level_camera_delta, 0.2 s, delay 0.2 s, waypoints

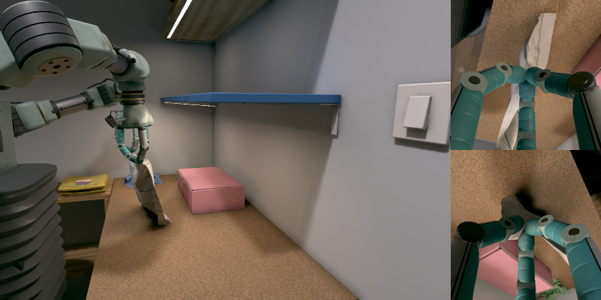R -240 159 760, 1 100 6, -66 -4 75, 0, tips 0 -11 145, 5 3 143, -6 4 144. L -317 162 940, 0 100 -1, 31 0 95, 0, tips 0 8 143, 8 -3 143, -6 -2 143. Base. Camera 385, 0 17 99, 100 -1 0

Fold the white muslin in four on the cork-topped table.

R497461453497511501499t500509496i493496495m509494495 L508462471500527500510t500485491i478511484m520510484 B500500500
